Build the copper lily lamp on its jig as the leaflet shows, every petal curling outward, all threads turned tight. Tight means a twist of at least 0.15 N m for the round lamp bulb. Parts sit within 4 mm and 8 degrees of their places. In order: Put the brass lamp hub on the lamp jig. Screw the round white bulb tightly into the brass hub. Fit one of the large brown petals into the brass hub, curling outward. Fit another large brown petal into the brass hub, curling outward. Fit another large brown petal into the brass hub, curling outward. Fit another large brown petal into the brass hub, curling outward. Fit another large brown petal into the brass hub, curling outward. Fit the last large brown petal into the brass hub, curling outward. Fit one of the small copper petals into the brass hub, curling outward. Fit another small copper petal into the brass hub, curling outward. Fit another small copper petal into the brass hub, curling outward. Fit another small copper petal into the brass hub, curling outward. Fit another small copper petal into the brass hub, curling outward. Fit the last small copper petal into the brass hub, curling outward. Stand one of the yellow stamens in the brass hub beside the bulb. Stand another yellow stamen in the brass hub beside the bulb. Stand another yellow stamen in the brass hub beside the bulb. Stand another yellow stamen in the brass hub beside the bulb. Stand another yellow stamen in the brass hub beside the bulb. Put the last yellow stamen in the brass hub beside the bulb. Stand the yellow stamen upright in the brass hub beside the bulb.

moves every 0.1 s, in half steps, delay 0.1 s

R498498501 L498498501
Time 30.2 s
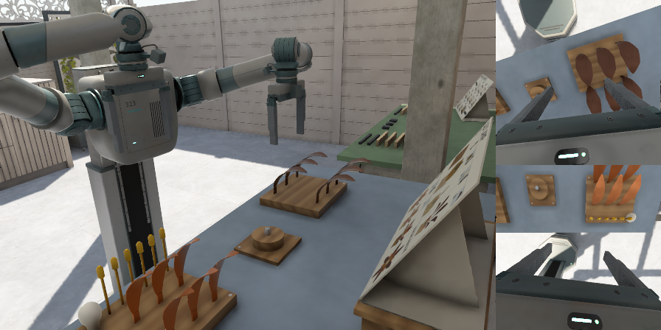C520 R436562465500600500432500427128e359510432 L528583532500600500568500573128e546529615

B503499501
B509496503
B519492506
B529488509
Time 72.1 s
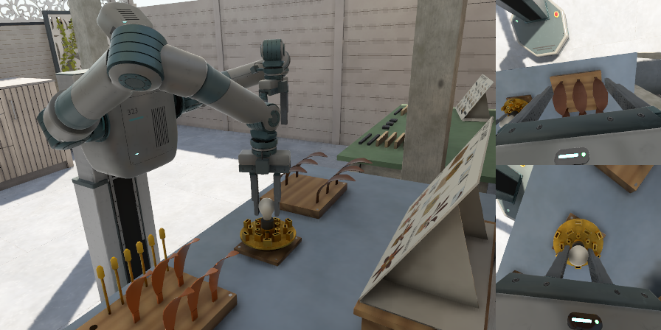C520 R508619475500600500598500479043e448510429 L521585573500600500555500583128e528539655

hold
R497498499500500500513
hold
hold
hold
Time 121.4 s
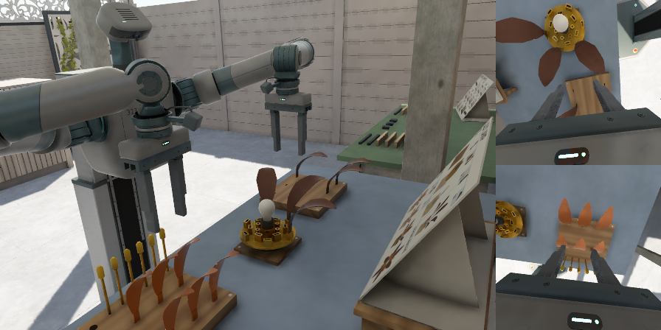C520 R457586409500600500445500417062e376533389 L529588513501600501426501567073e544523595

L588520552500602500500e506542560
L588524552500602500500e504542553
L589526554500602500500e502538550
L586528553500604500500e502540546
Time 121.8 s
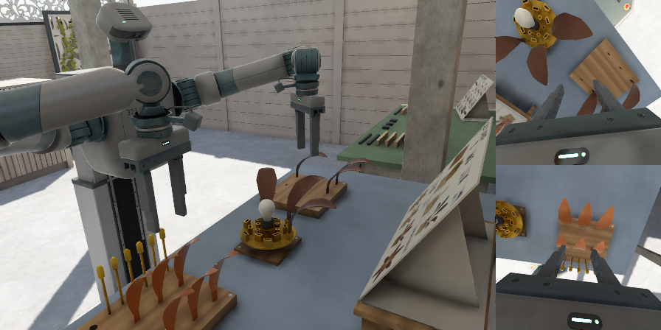C520 R457586409500600500445500417062e376533389 L544591521501600500474501597073e545531605

L587530555500602500500e500536542
L592536556502598499500
L595544557502592499500
L591562555502572499500
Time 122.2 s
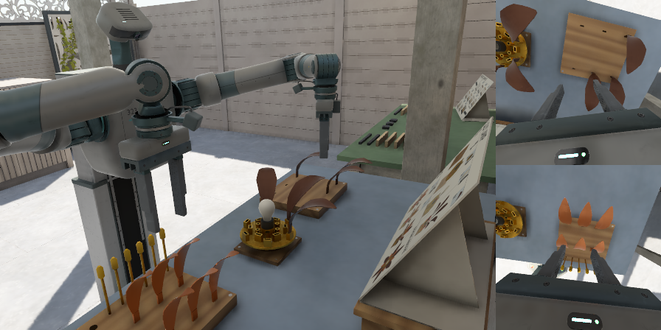C520 R457586409500600500445500417062e376533389 L559597530500600499530501595073e545537613

L581578549502550499500
L556586534
L527586518499512498500
L509572506499504498500
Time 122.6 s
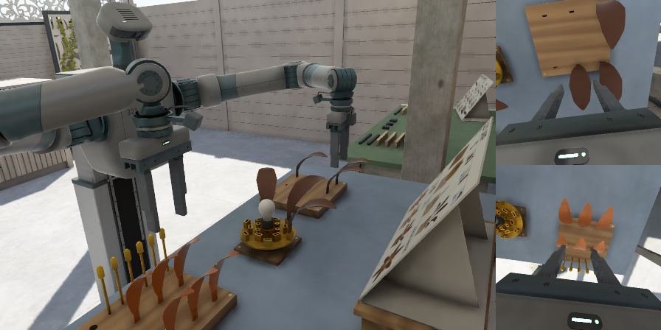C520 R457586409500600500445500417062e376533389 L571609537499600500555500583073e545544618

L500554504
L498530501
L498514501
hold
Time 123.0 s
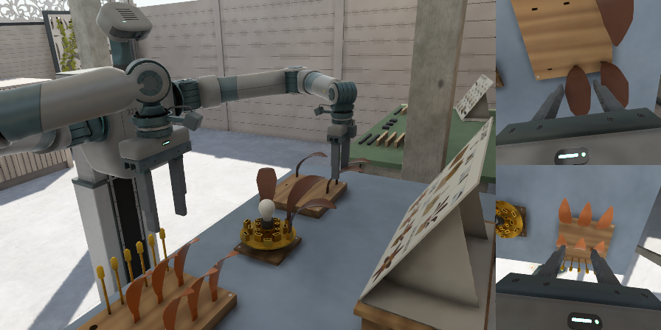C520 R457586409500600500445500417062e376533389 L572618538500600500556500583073e545549619

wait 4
L497498499
hold
hold
L497498499500500500460
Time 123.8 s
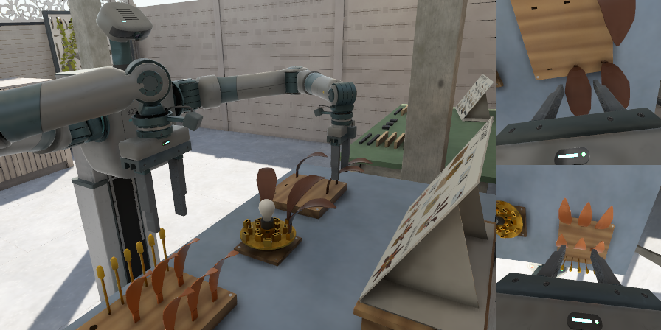C520 R457586409500600500445500417062e376533389 L572619537500600500556500583073e545549619

L497498502500500500460
L497498502500500500460
L497498502500500500490
L498498501500500500490
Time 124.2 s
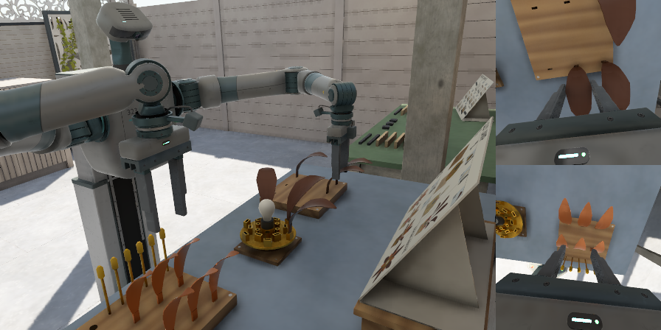C520 R457586409500600500445500417062e376533389 L572619537500600500556500583061e545549619

L498498501500500500490
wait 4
L498472501e500480496
L498444501500498500500e500472493
L495402499500492500500e498452492
L488374496500482500500
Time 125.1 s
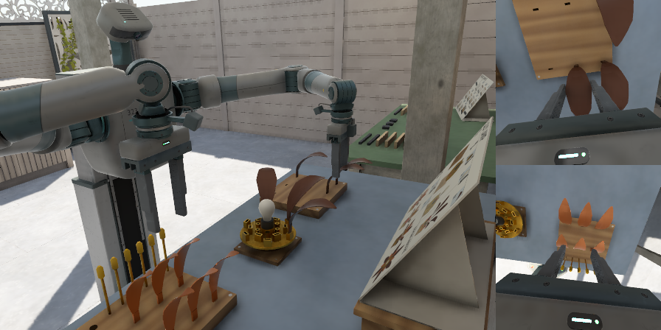C520 R457586409500600500445500417062e376533389 L572615537500600500556500583061e545547619

L474358488500462500500
L460358480500442500500
L443376471500422500500
L430396465500410500500
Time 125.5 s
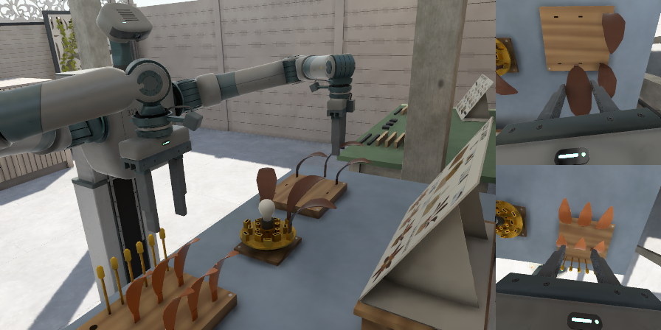C520 R457586409500600500445500417062e376533389 L569595536500600500540500592061e544538617

L420420460500400500500e496444463
L413440457500396500500e496446458
L407458451500394500500e495448456
L404474450500394500500
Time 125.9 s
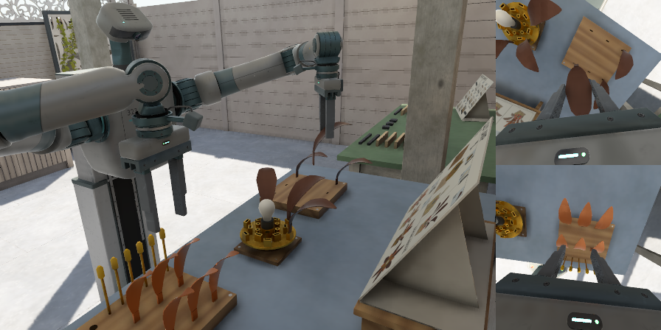C520 R457585409500600500445500417062e376532389 L557580529501600500488500599061e544528612

L402484450500394500500
L401492448500394500500
L401496448500394500500
L399498449500392500500e489456439
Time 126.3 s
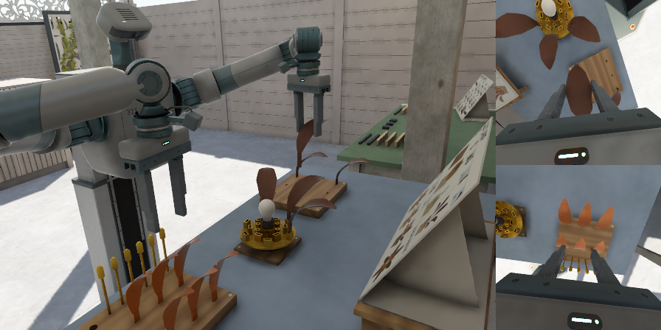C520 R457586409500600500445500417062e376533389 L541577520501600501434500575061e543521604

L399500449498392501500e486454438
L400500451498392501500e482452436
L400500451498394501500e479452431
L402500450500394500500
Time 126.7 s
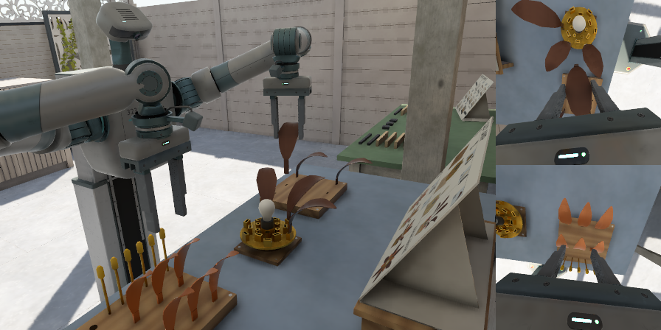C520 R457586409500600500445500417062e376532389 L525577512501600502403500524061e540513594

L399502449500394500500
L398506447500394500500
L394514445498396501500e462452418
L390524445498402501500e456454412
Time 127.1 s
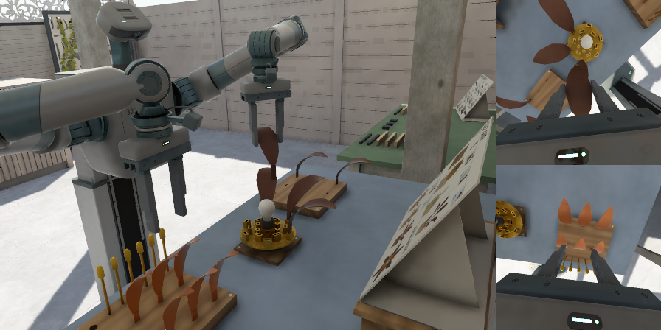C520 R457586409500600500445500417062e376532389 L509577503500600503406501465061e536505582

L391542444498414501500e458466406
L396562448499430503500e462484402
L420576460499452503500
L448582475498472501500
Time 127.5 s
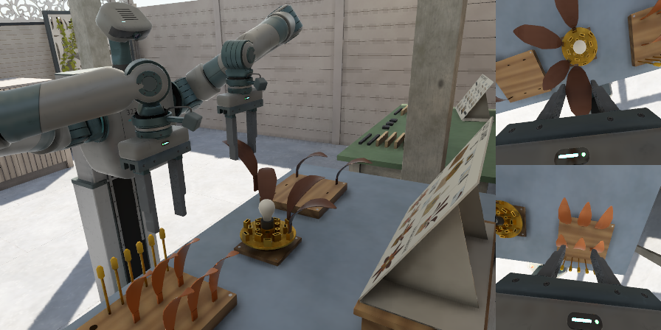C520 R457586409500600500445500417062e376533389 L491584493499600502435501424061e529498567

L475572489498486501500
L489556497
L495532503
L497514502
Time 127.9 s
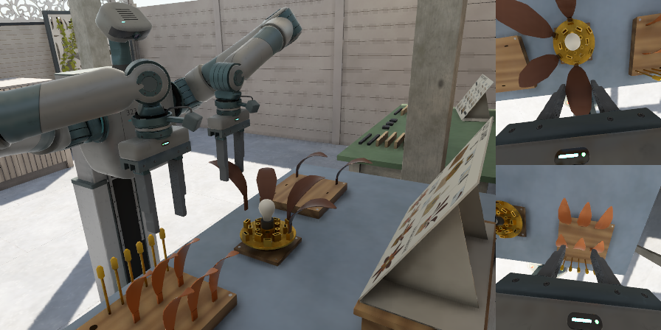C520 R457586409500600500445500417062e376533389 L485596490498600502445500416061e527501558

hold
L499500503
hold
hold
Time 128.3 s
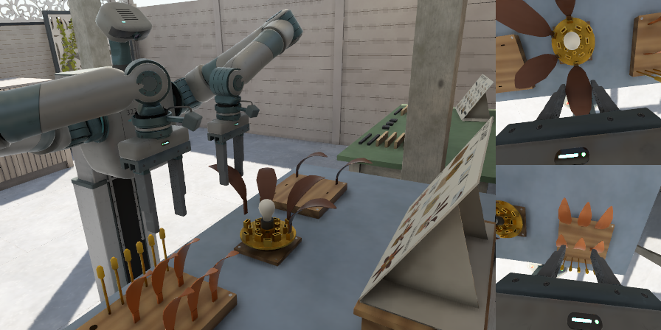C520 R457586409500600500445500417062e376533389 L485598489498600501445500416061e528502557

hold
hold
L500498504
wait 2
L500500504
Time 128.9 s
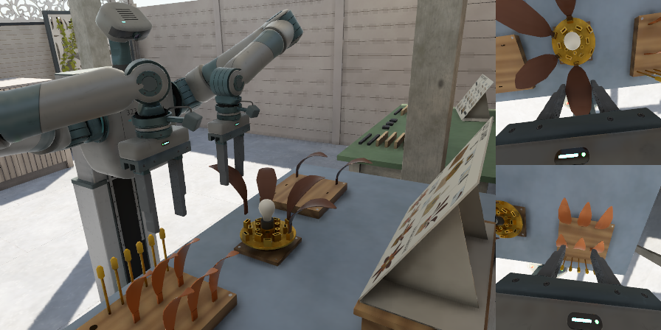C520 R457586409500600500445500417062e376533389 L485598490498600501445500416061e528502557

L499504503
L499510503
L499512503
L499512503
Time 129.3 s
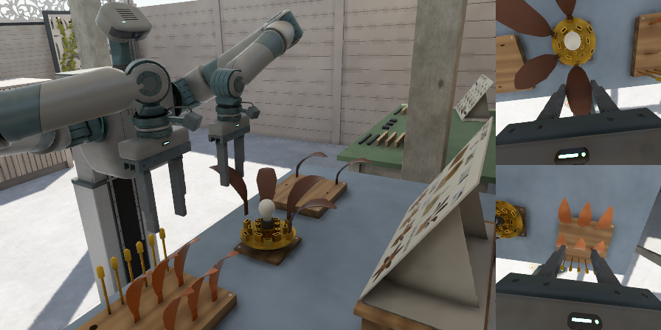C520 R457586409500600500445500417062e376533389 L485599490498600502445500416061e528503557

L499512503
L499512503
L499512503
L499512503
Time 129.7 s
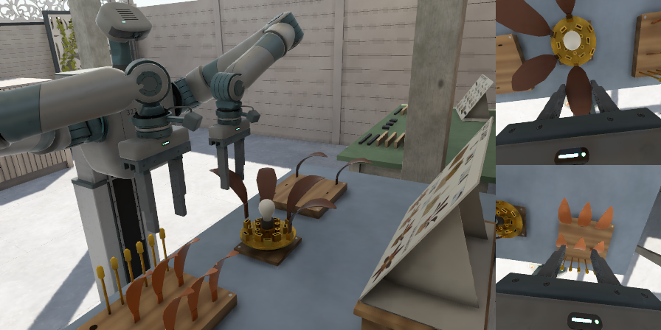C520 R457586409500600500445500417062e376533389 L485602490498600501445500416061e528504556

L499512503
L500512504
L500512504
L500514504
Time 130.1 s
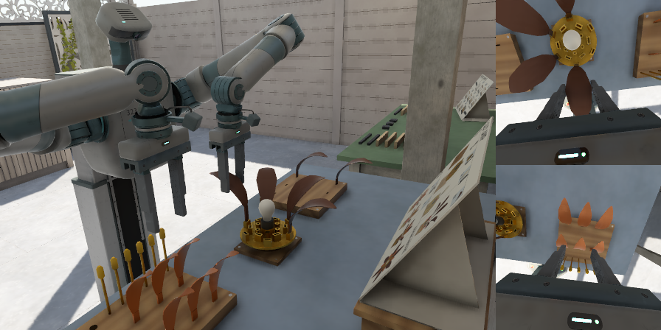C520 R457586409500600500445500417062e376533389 L485604490498600501445500416061e529505556

L499514503
L500514504500502500500
L500512504
L500512504
